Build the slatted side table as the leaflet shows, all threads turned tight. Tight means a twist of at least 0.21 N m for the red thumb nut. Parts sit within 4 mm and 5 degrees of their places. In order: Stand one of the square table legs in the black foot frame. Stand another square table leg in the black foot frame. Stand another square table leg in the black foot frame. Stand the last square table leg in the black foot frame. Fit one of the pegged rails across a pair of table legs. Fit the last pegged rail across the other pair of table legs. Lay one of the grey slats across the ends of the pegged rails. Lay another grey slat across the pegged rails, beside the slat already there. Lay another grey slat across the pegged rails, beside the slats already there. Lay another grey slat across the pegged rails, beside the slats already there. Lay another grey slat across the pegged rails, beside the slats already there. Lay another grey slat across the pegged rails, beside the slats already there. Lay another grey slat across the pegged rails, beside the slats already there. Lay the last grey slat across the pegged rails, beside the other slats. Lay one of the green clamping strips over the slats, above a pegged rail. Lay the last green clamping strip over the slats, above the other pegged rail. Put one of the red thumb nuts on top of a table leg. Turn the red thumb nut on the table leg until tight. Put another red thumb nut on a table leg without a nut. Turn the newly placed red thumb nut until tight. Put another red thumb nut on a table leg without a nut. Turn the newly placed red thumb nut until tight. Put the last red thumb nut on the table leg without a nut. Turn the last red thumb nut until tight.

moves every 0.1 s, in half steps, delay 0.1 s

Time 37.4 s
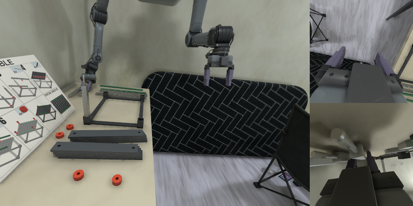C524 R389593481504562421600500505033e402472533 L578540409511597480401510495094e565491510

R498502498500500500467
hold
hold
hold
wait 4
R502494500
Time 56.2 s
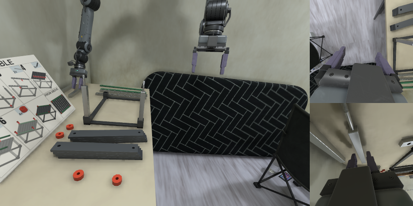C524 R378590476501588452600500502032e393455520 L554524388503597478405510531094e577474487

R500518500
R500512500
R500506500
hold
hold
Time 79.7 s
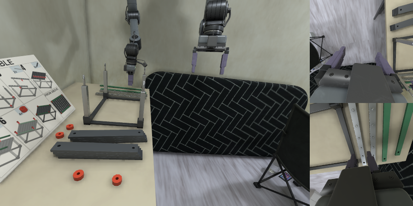C524 R467573481500600500495500600034e457466553 L554524388503597478405510531094e577474487

hold
hold
hold
hold
hold
R500508500
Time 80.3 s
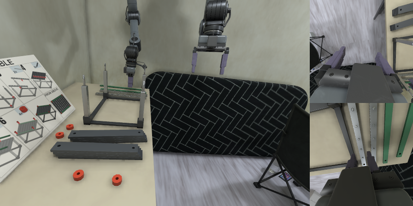C524 R467575481500600500495500600034e457466552 L554524388503597478405510531094e577474487

R500518500
R500528500
R501538502
R499542503
R498540501
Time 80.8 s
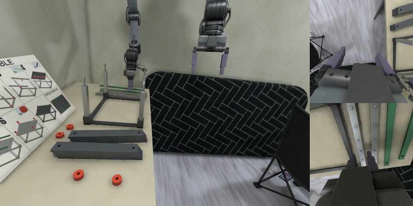C524 R467582481500600500495500600034e458468549 L554524388503597478405510531094e577474487

R500532500
R500520500e494506487
hold
R498502501
hold
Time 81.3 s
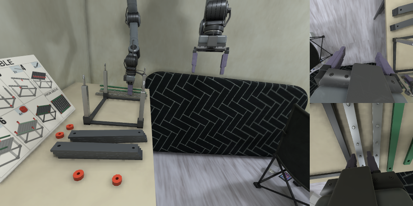C524 R467589481500600500495500600034e458470544 L554524388503597478405510531094e577474487

hold
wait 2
R500504500
R500508500
R500510500
R500510500
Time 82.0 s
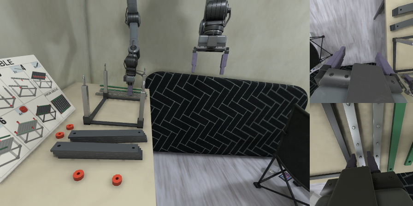C524 R467590481500600500495500600034e458470543 L554524388503597478405510531094e577474487

R500510500
R500510500
R500510500
R500508500
R500510500
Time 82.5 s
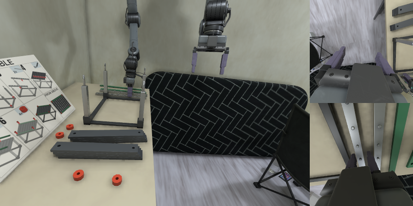C524 R467593481500600500495500600034e459471541 L554524388503597478405510531094e577474487

R500510500
R500510500
R500508500
R500504500
hold
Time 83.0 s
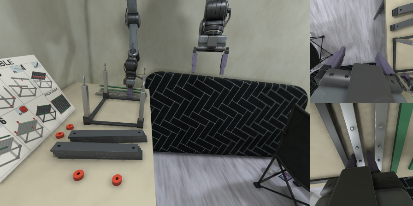C524 R467595481500600500495500600034e459471539 L554524388503597478405510531094e577474487

hold
R500500500500500500466
hold
hold
hold
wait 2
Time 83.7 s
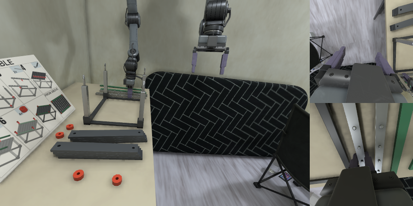C524 R467595481500600500495500600022e459471539 L554524388503597478405510531094e577474487

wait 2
R500480500
R500454500
R500426500
R500406500e487476560
R500398500e479474557
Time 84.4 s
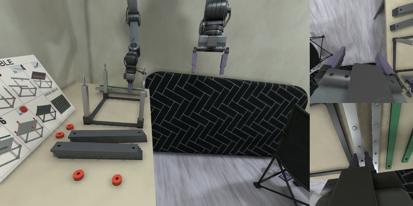C524 R467583481500600500495500600022e459469546 L554524388503597478405510531094e577474487

R500396500e476476550
R500396500e468478542
R500396500e455482532
R499398498e439488520
R498400496e416494503
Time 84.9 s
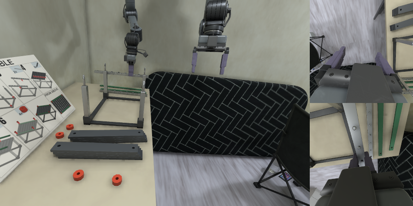C524 R467554481500600500495500600022e451462559 L554524388503597478405510531094e577474487

R494408492500492500500
R487422484500480500500
R472452464500458500500
R457480447501438502500
R452494438501428502500
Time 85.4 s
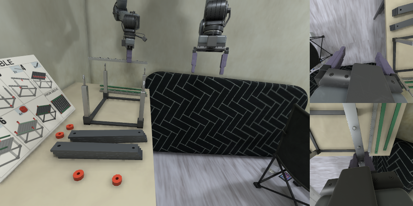C524 R462535475500600500471501596022e432462557 L554524388503597478405510531094e577474487

R445500434500424500500
R445500434500422500500
R447500433498422501500
R445500432499424503500
R448500435499424503500
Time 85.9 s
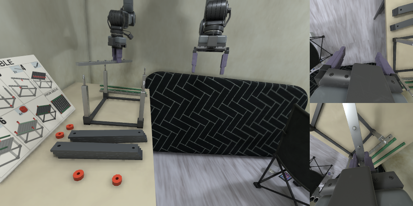C524 R448535457501600500414501551022e449468549 L554524388503597478405510531094e577474487

R449500437498426501500
R454502444500434500500
R470506461498456501500
R485508480498478501500
hold
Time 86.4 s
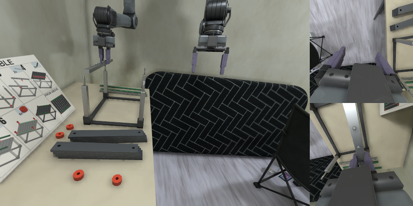C524 R437536444500600500400500497022e454474532 L554524388503597478405510531094e577474487

R499500498
hold
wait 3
R500500500500498500500
hold
hold
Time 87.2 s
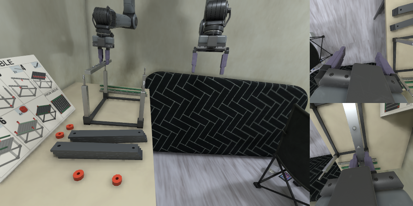C524 R437536443500600500400500495022e453474532 L554524388503597478405510531094e577474487

R495498498
R488498498
R481500497
R477500497
R480498498
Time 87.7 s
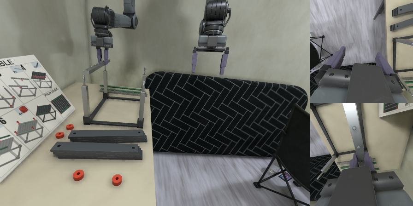C524 R434536443500600500400500495022e454474531 L554524388503597478405510531094e577474487

R485500500
R493504499
R497506499
R500510500
R500514500
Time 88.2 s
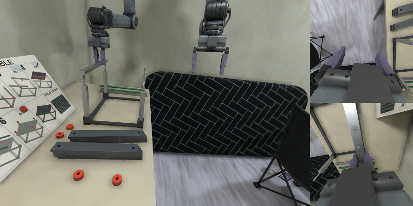C524 R431537443500600500400500495022e454474529 L554524388503597478405510531094e577474487

R500512500
R500508500
R501506502
hold
hold
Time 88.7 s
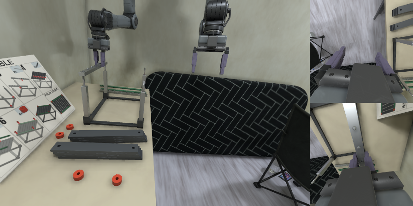C524 R431540442500600498400500495022e454474530 L554524388503597478405510531094e577474487

hold
R499506503
R499512503
R501522502
R501530502
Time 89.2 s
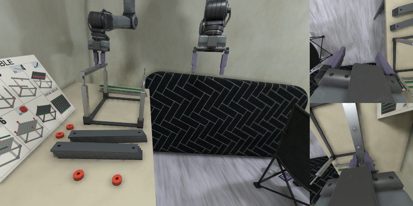C524 R431542442500600498400500495022e454474530 L554524388503597478405510531094e577474487

R499532503
R500530500
R503532501
R503536503
hold
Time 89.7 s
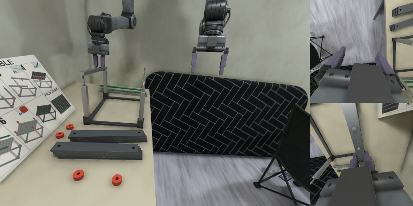C524 R430546442500600500400500494022e452474529 L554524388503597478405510531094e577474487

R501510497
hold
hold
hold
R499500498497500499515
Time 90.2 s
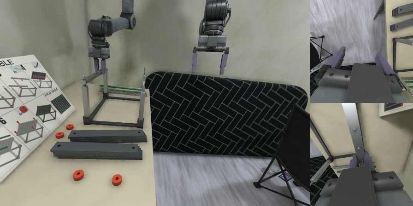C524 R431550443500600501400500495022e451475528 L554524388503597478405510531094e577474487

hold
hold
hold
hold
R500500500498500501500
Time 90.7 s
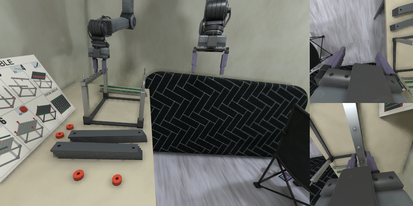C524 R431550443501600501400501495036e451475528 L554524388503597478405510531094e577474487

hold
hold
R500496500
R501488502
R500478504500498500500
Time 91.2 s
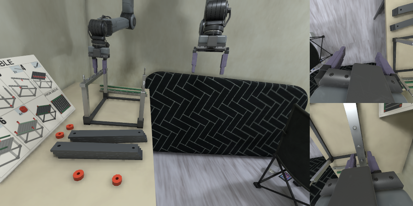C524 R431549442500600500400500495037e451475528 L554524388503597478405510531094e577474487

R500470511500492500500
R502462525500478500500
R504460540500464500500
R503464562500448500500
R503472577500434500500
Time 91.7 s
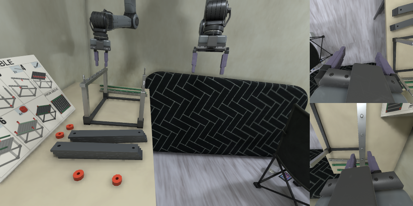C524 R431539450500600500404500474037e455473534 L554524388503597478405510531094e577474487

R505482587500426500500
R507490591500422500500
R506500589502424499500
R504512585503428501500
R503530573500436500500
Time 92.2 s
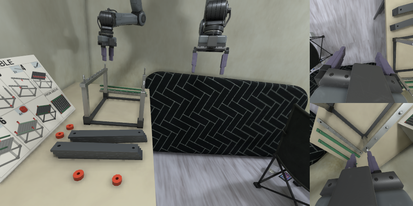C524 R433536474500600500444500417037e466465551 L554524388503597478405510531094e577474487

R501552563500446500500e402466571
R504572549500458500500
R503588538500468500500
R503598532499474498500
R500598526499478498500e442504481
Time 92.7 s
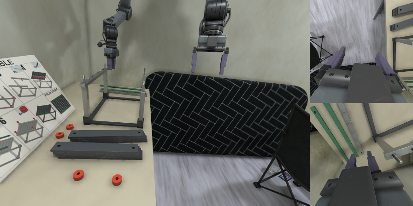C524 R433555488500600500485500401037e438457566 L554524388503597478405510531094e577474487

R501586522500482500500e468510477
R501572517500486500500
R498550512500490500500
R499530507498494501500
R502514504
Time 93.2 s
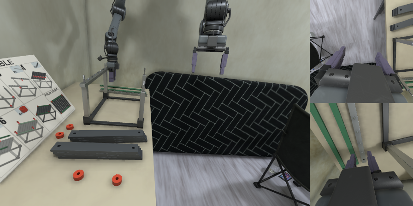C524 R433574493500600500499500400037e428459560 L554524388503597478405510531094e577474487

hold
hold
hold
hold
R504510500
R509520501
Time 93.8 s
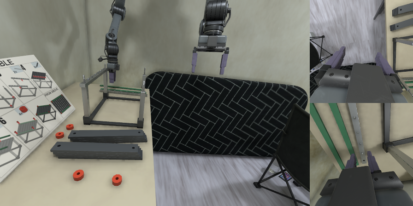C524 R434576493500600500499500400037e428459559 L554524388503597478405510531094e577474487

R517534499
R522548499
R522552499
R518546501
R512538502
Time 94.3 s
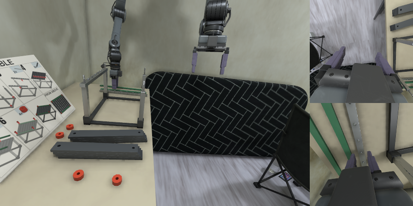C524 R438587494500600500499500400037e430463553 L554524388503597478405510531094e577474487

R506530499
R502524499
R500520500
R500514500
R500508500
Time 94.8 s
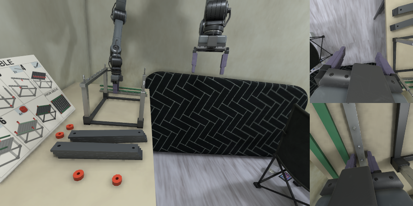C524 R440595493500600500499500400037e432467548 L554524388503597478405510531094e577474487

hold
hold
R500500500500500500464
hold
hold
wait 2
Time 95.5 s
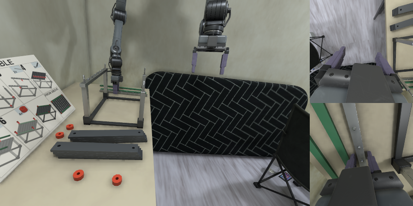C524 R440595494500600500499500400034e433467547 L554524388503597478405510531094e577474487

hold
hold
hold
R500494500
R500486500
R500472500
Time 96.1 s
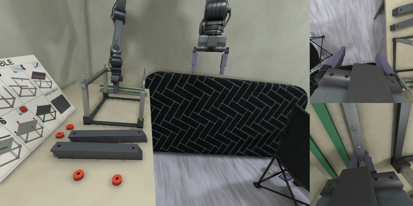C524 R440594494500600500499500400022e432467547 L554524388503597478405510531094e577474487

R502456499502502499500e498484531
R505434496502504499500e501478543
R508416492500506500500
R507404491500508500500
R509396490500510500500
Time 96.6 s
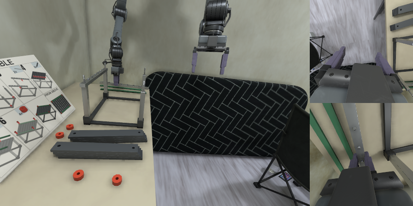C524 R441577492500600500496500400022e431462557 L554524388503597478405510531094e577474487

R510394489500510500500
R512394488500510500500e526474541
R512394486499512498500
R515398485499514498500
R522414475500522500500
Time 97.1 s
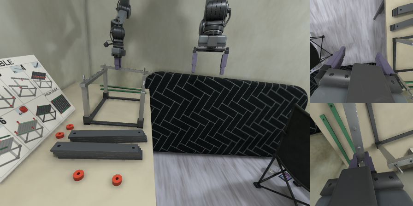C524 R444548489500600500485500401022e436454569 L554524388503597478405510531094e577474487

R536434463500534500500
R551458446500546500500
R563478434500556500500
R570490426500564500500
R576496424499570498500
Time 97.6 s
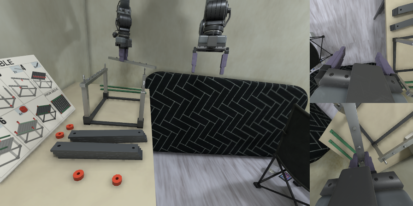C524 R457535476499600500446499416022e438458564 L554524388503597478405510531094e577474487

R577500421499572498500
R577500421499570498500
R575500422499568498500
R571500428499566498500
R560502442499554498500
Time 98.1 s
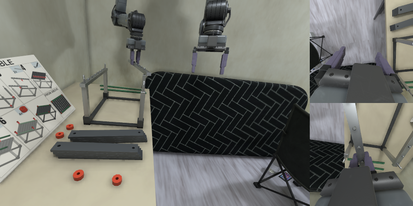C524 R477535454499600500405499468022e435472536 L554524388503597478405510531094e577474487

R544504455499540498500
R528506473497526499500
R513506486498514501500
hold
hold
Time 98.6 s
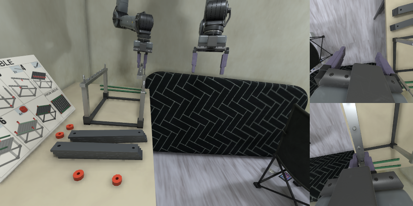C524 R486536446499600500400499496022e441475523 L554524388503597478405510531094e577474487

hold
R500500500
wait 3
R504498498
R510500498
R517500499
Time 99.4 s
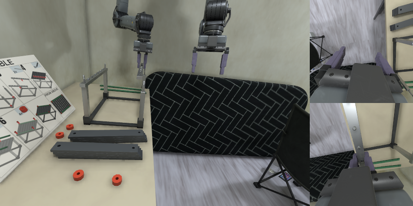C524 R486536445499600500400499496022e441475522 L554524388503597478405510531094e577474487

R520500500
R518500501
R513500499
R508502499
R504506498
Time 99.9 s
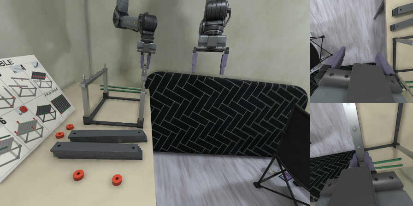C524 R491537445499600500400499496022e442476520 L554524388503597478405510531094e577474487

R500510500
R498514501
R500512500
R500508500
hold
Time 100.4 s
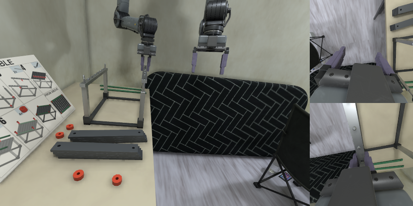C524 R491539445499600500400499496022e443476520 L554524388503597478405510531094e577474487

hold
R500500500
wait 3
R499504498
R499510498
R500520500
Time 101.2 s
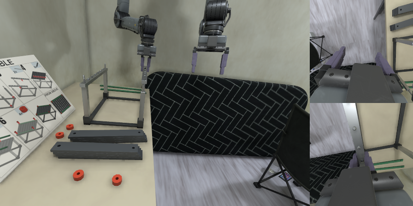C524 R491540445499600500400499496022e443476520 L554524388503597478405510531094e577474487

R500528500
R500530500
R502528499
R500522500
R500514500
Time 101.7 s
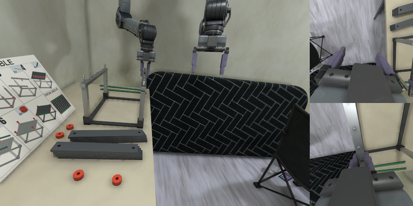C524 R491548445499600500400499496022e446476521 L554524388503597478405510531094e577474487

R500506500
hold
hold
R500500500500500500515
hold
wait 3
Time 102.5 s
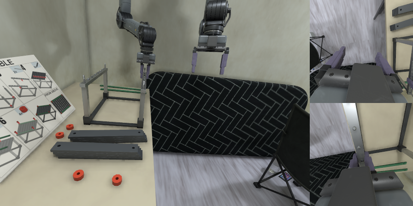C524 R491550445500600500400500496022e447476521 L554524388503597478405510531094e577474487

hold
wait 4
R500494500
R499486498
R496478500
R489470500
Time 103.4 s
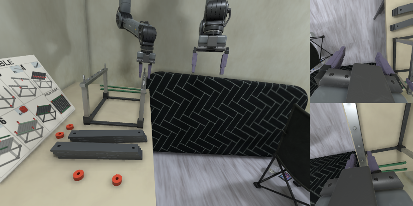C524 R491548445500600500400500496037e446476521 L554524388503597478405510531094e577474487

R473466498498502501500
R455466496496506502500
R430470495497510503500
R413474494495512504500
R403478492493512505500
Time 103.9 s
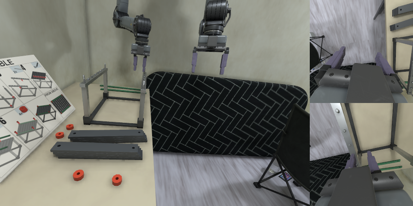C524 R481539445498600498400498500037e440475524 L554524388503597478405510531094e577474487

R399480493494512507500
R397478492496514506500
R397478492493514505500
R398480492493512505500
R397480492493512505500
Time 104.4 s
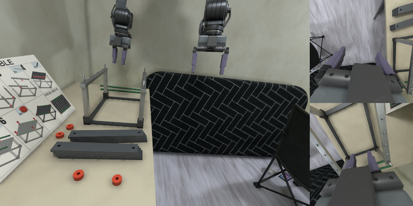C524 R453533442493600493401494513037e435473533 L554524388503597478405510531094e577474487

R396478491493514505500
R397478492493514505500
R398480492493512505500
R400480491493512505500
R412480492493512505500
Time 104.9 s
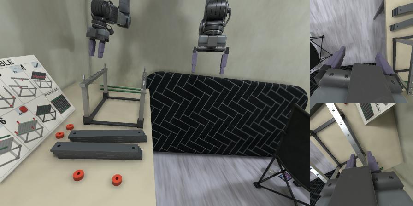C524 R424527440488599488404492525037e443473536 L554524388503597478405510531094e577474487

R426484495493510505500
R448490496494506502500
R468494496498504501500
R486496497
R494498501
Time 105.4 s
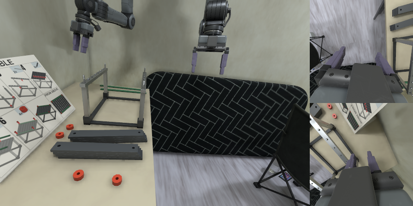C524 R407524439485598484406491533037e449474531 L554524388503597478405510531094e577474487

hold
hold
hold
B502502494
B506505484
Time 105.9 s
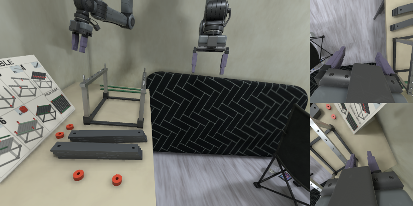C524 R406524439485598485406490533037e448474531 L554524388503597478405510531094e577474487

R501500497 B510509473
B513513462
B517516452
B520518443
B523520436
